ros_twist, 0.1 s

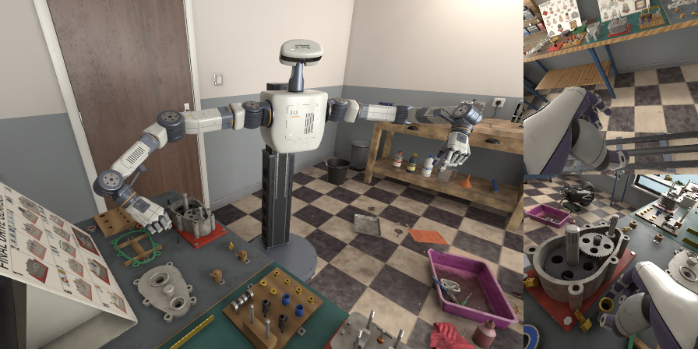R 351 -631 868, -25 27 -93, 74 68 0, 10, tips 15 28 124, 15 63 125, 6 44 73, -10 40 65, -21 39 59. L 533 380 1025, -19 -24 -95, -77 64 -1, 41, tips 15 -8 124, 15 -85 126, 7 -44 74, -10 -40 66, -22 -39 60. Base. Camera 1119 -567 1379, -85 32 -41, 35 94 1

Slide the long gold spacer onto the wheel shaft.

right_twist: {linear: {x: 0.001, y: 0.001, z: 0.060}, angular: {x: 0.00, y: 0.00, z: -0.17}}
right_gripper: {position: 0.000}
right_thumb: {thumb_x: 0.000, thumb_y: 0.011, thumb_z: -0.001}
right_index: {index_x: 0.004, index_y: -0.011, index_z: -0.001}
right_middle: {middle_x: 0.000, middle_y: 0.001, middle_z: -0.015}
right_ring: {ring_x: 0.000, ring_y: 0.000, ring_z: -0.013}
right_little: {little_x: 0.000, little_y: 0.000, little_z: 0.000}
left_twist: {linear: {x: 0.000, y: 0.000, z: 0.000}, angular: {x: 0.00, y: 0.00, z: 0.00}}
left_gripper: {position: 0.041}
left_thumb: {thumb_x: 0.000, thumb_y: 0.000, thumb_z: 0.000}
left_index: {index_x: 0.000, index_y: 0.000, index_z: 0.000}
left_middle: {middle_x: 0.000, middle_y: 0.000, middle_z: 0.000}
left_ring: {ring_x: 0.000, ring_y: 0.000, ring_z: 0.000}
left_little: {little_x: 0.000, little_y: 0.000, little_z: 0.000}
cmd_vel: {linear: {x: 0.000, y: 0.000}, angular: {z: 0.00}}
